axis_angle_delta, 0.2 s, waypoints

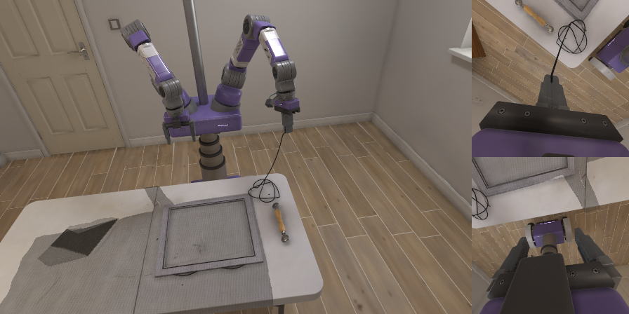R 421 -87 263, 0 0 -100, 0 -100 0, 94. L 511 342 310, 15 5 -99, -89 -43 -16, 3. Camera 1481 95 904, -81 3 -58, 9 99 -8

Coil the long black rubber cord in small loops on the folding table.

right position: 0.0 0.0 0.0
left position: -2.3 0.2 -3.7; rotation: -0.22 0.27 0.94 9.1; gripper: 0.0
